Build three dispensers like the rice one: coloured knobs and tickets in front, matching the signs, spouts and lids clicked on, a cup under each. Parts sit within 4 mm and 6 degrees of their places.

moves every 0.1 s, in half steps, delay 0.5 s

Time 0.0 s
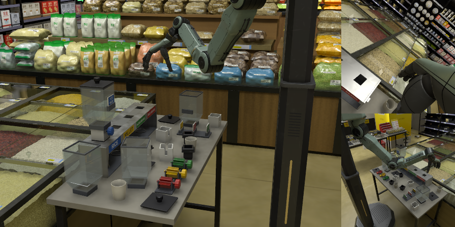C518 R483616793500600500403500524115t519487648i527625649m505626650r484626645e546593719

hold
R510506490500502500500
R524518476500508500500
R540528460500514500500
R553536451500516500500
R559540445500518500500
R561542443500518500500
R561542443498518498500
R559542443498518498500
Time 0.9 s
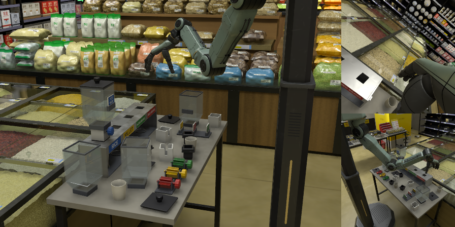C518 R486619790500600500404500528115t519487648i527625649m505626650r484626645e548596716

R551538451500516500500
R542532460500514500500
R526520474498508498500
R510508490
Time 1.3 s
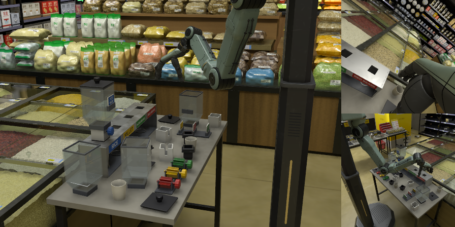C518 R500627778499600501409499541115t519487648i527625649m505626650r484626645e557607700

hold
hold
hold
hold
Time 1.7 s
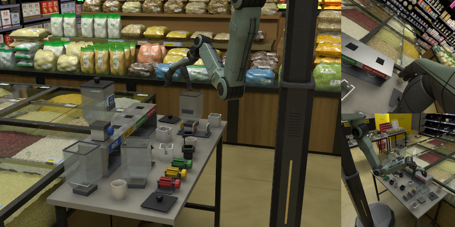C518 R510635768499600501414499552115t519487648i527625649m505626650r484626645e564614684

Ri501500500m501500500r500488501
Ri502500500m502500500r500451492
Ri503500500m502500500r502430465
Rm502500500r503442438
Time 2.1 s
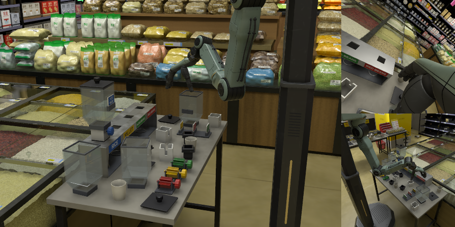C518 R511635768500600500414500552115t519487648i527625649m505626650r484626645e565615683

Rr503474446
hold
hold
hold
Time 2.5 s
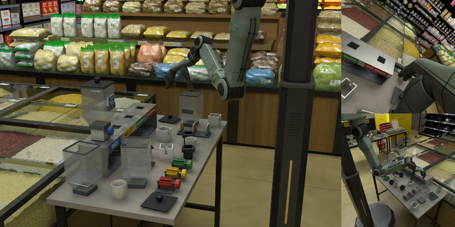C518 R511635767500600500414500552115t519487648i529625649m507626650r483590642e565615683

B499500502
B498500508
B496500517
B493500526
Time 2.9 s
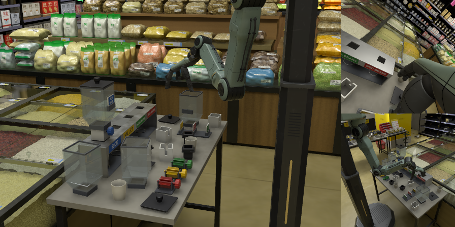C518 R511635767500600500414500552115t519487647i530625649m508626650r486548581e565615683

R500500498 B491500534
B489500541
R500498498 B488499547
B486499552
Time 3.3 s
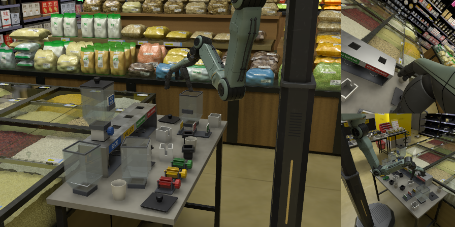C518 R509635766500600500414500550115t519487647i530625649m508626650r486548580e565615683

R498500498 B485499556
B484499560
B483499564
B483499565
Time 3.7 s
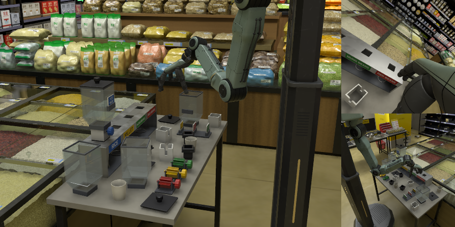C518 R502635755500600500409500541115t519487647i530625649m508626650r486548580e566615679

B483499565
B483499565
B483499564
B483499562
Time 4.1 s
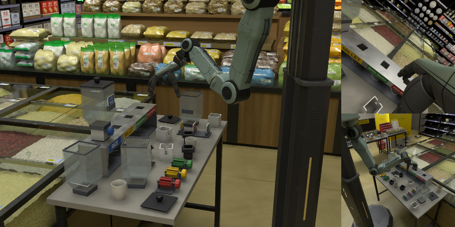C518 R491635736500600500403500524115t519487647i530625649m508626650r486548580e568615673

B484499557
B486499552
B488499547
B490499541
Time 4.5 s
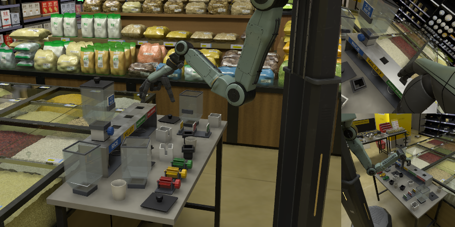C518 R484635713500600500400500504115t519487647i530625649m508626650r486548580e572615666

B491499534
R500500502 B493499526
B495500518
R500500504 B497500510
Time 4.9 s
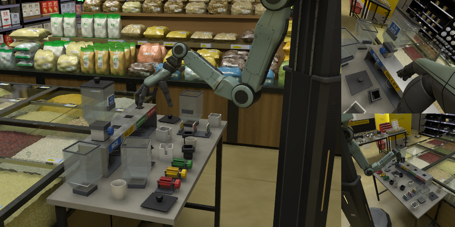C518 R482635692500600500401500487115t519487647i530625649m508626650r486548580e577615661

B497500500
B490500487
B478500472
B467501458
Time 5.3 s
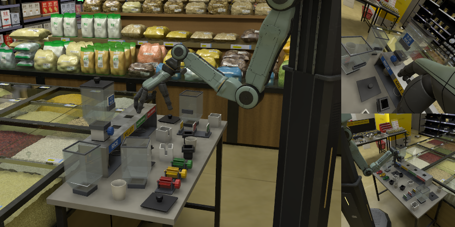C518 R482635681500600500403500477115t519487647i530625649m508626650r486548580e580615658

B460502448
R506496506 B457502446
B458502449
B464501456
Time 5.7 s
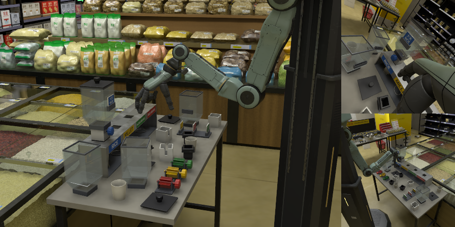C518 R485636684501600500402501478115t519487647i530625649m508626650r486548580e582615660

B474501467
R498502496 B486500481
R494502496
hold
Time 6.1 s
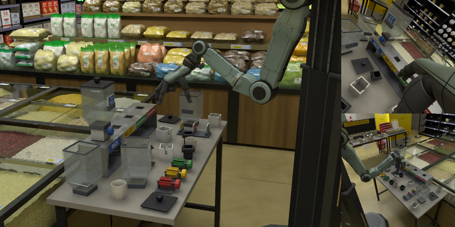C518 R507635713500600500400500493115t519487647i530625649m508626650r486548580e597615673

R494502496
hold
hold
hold
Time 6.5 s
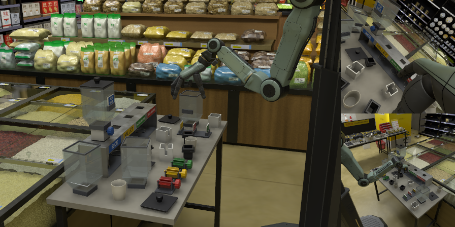C518 R522635728500600500400500502115t519487647i530625649m508626650r486548580e610615681

hold
hold
R500504500
R502512500e500514500
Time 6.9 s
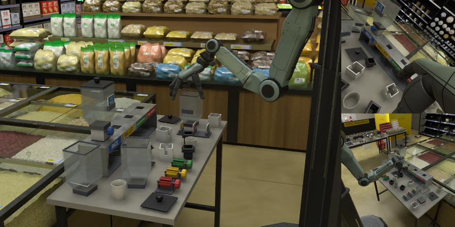C518 R520635727500600500400500501115t519487647i530625649m508626650r486548580e609615681

R502528500e500530500
R500542500e500540500
R498550500e502542498
R500548500e502542498
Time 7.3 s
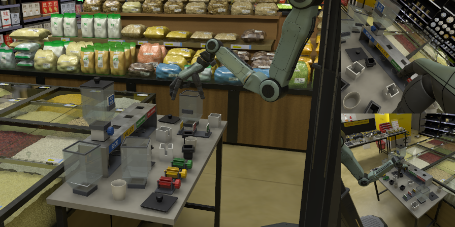C518 R520636726500600500400500501115t519487647i530625649m508626650r486548580e609615681

R500542500e500542500
R500542500e500542500
R500540500e500542500
R500540498e500542500
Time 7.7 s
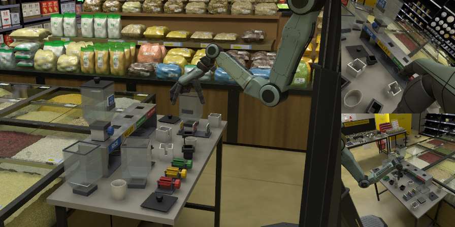C518 R520643727500600500400500501115t519487647i530625649m508626650r486548580e610620681

R500542500e500542500
R500542500e500542500
R500538500e500542500
R500530500e498540502
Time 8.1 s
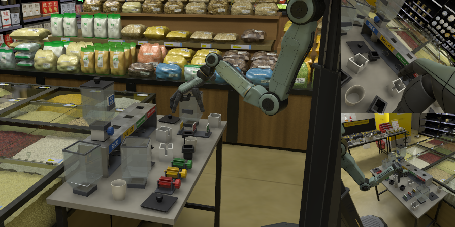C518 R520653727500600500400500501115t519487647i530625649m508626650r486548580e610629680

R500518500e496530504
R500506500
hold
hold
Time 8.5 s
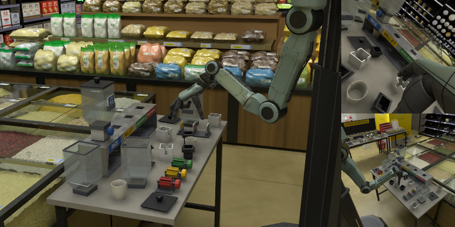C518 R520662727500600500400500501115t519487647i530625649m508626650r486548580e610639680

hold
R502516500t500501501i500496501m500499500
R502530502t500505501i500493501m500495500
R502534502t500508501i500490500m500492500
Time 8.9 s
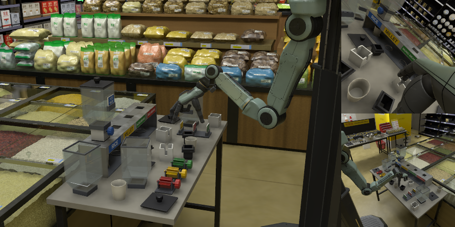C518 R520665727500600500400500501115t519487647i530625649m508626650r486548580e609645681

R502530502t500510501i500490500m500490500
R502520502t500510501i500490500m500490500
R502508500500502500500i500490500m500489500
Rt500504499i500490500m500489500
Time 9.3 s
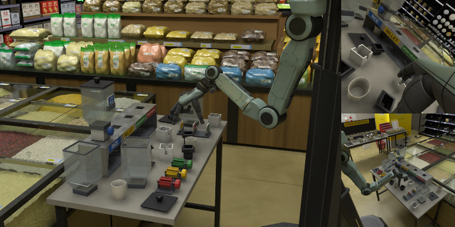C518 R520668727500600500400500501115t519487647i530622650m508625650r486548580e610645681

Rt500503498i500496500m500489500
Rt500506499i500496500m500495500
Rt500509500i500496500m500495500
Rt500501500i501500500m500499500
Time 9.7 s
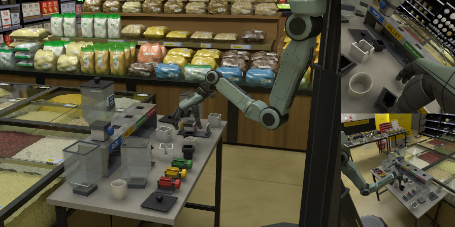C518 R521673727500600500400500502091t520500651i530609650m508612650r486548580e612645679

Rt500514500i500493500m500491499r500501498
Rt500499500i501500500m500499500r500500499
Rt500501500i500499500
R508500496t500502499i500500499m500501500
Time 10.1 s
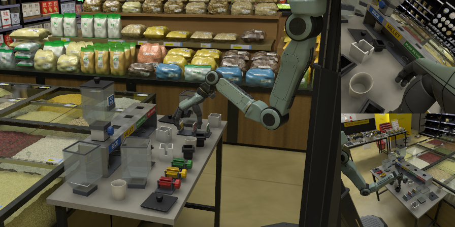C518 R521673727500600500400500502076t520506649i530601650m508601650r486548580e612646679

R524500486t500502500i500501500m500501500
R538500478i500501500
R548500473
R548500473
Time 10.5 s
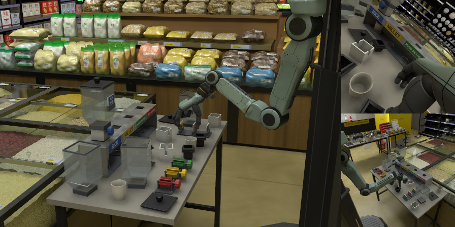C518 R521673727500600500400500502065t520513649i531597650m508597650r486548579e612646679

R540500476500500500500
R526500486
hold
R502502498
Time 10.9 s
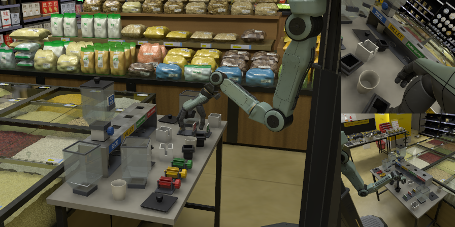C518 R527673724500600500400500502065t520514649i531598650m508598650r486548579e616647676

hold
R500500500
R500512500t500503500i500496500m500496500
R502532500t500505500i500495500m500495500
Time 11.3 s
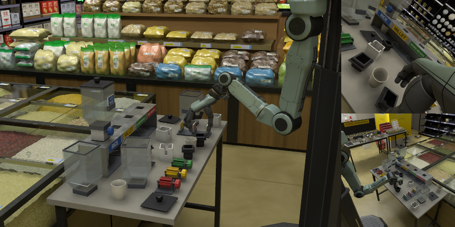C518 R534673720500600500400500502065t520514649i531598650m508598650r486548579e623648670

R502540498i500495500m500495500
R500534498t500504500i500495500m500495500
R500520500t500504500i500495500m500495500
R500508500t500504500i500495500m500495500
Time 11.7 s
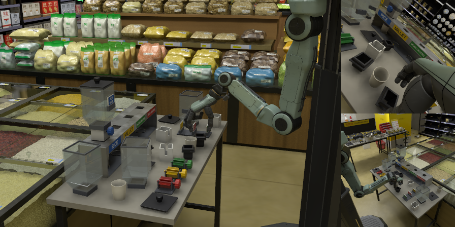C518 R534673720500600500400500502065t520514649i531598650m508598650r486548579e623648670

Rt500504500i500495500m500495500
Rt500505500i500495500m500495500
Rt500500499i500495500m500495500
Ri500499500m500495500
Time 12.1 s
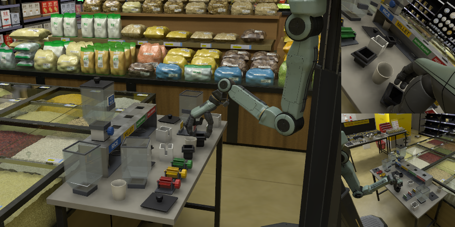C518 R535681719500600500400500502053t520519649i531591650m508591650r486548579e625648668

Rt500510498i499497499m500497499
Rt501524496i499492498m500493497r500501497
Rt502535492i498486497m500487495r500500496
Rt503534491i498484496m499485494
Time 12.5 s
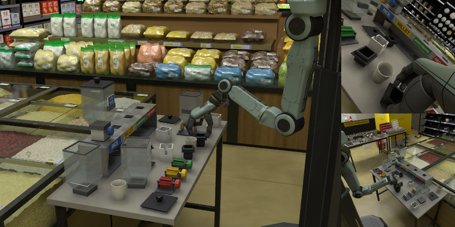C518 R535681719500600500400500502046t520521649i531586650m508587650r486548579e625648668

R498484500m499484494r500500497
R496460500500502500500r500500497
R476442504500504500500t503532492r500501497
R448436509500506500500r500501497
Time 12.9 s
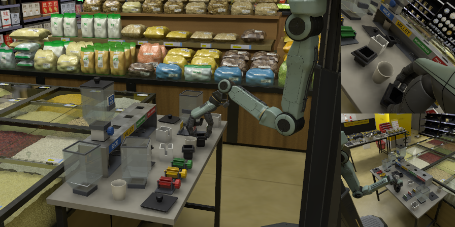C518 R535681719500600500400500502044t519523648i531585650m508586650r486549578e625648668

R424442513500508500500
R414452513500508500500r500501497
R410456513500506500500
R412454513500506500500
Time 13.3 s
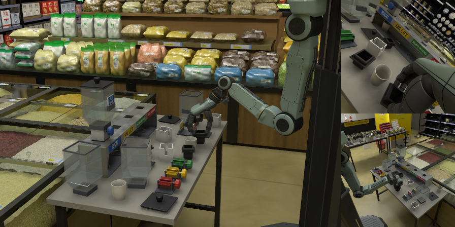C518 R534675719500600500400500503043t519524648i530585650m508586650r486548573e624648669

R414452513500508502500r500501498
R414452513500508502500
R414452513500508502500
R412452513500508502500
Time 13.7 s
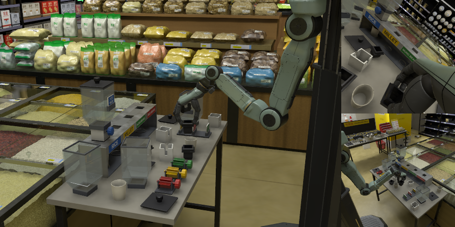C518 R517664722501600500400501509043t519524649i530585650m508586650r486550570e611646678

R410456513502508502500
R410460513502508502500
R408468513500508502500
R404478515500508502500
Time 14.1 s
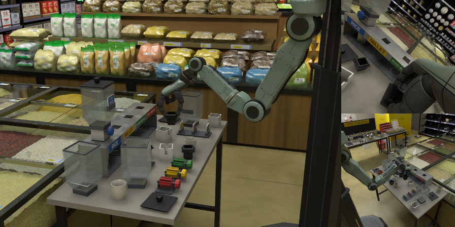C518 R498653725501600500401501514043t519524649i530585650m508586650r486551568e594639686

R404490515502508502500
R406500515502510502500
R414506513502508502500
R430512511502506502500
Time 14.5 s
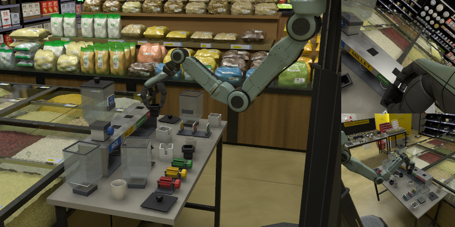C518 R478644727501600500402501520043t519524649i530585650m508586650r486551568e577629691

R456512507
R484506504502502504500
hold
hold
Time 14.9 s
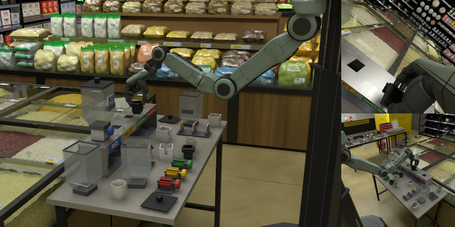C518 R457642730501600499404502527043t519524649i530585650m508586650r486551568e562616694

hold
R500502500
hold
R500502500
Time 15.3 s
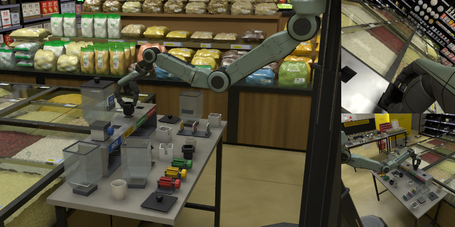C518 R448644732501600500404501529043t519524649i530585650m508586650r486551568e555608695

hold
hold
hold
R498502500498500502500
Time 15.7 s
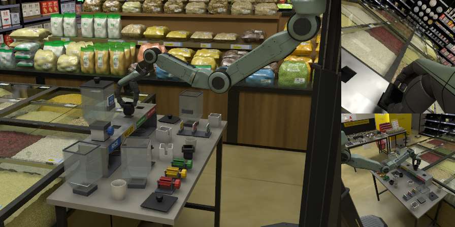C518 R448644732500600500404500529043t519524649i530585650m508586650r486551568e556609695

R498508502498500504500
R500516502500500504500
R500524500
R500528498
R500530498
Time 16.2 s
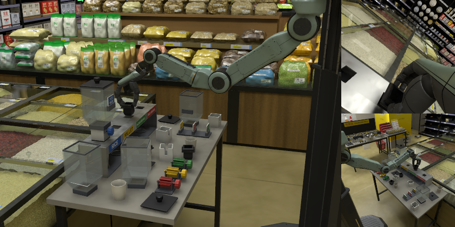C518 R448644732500600500404500529043t519524649i530585650m508586650r486551568e556609695

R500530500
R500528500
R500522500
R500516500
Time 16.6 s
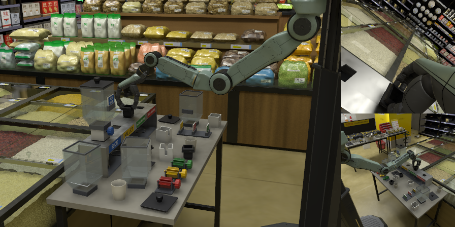C518 R448649732498600500404498529043t519524649i530585650m508586650r486551568e557610695

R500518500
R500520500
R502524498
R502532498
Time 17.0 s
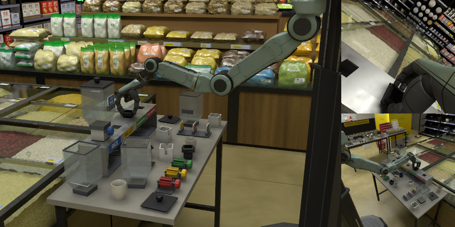C518 R448655732498600500404498529043t519524649i530585650m508586650r486551568e558611695

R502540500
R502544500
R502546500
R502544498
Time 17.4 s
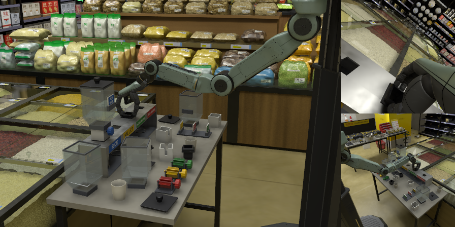C518 R448657732497600500404497529043t519523649i530585650m508586650r486551568e558612694

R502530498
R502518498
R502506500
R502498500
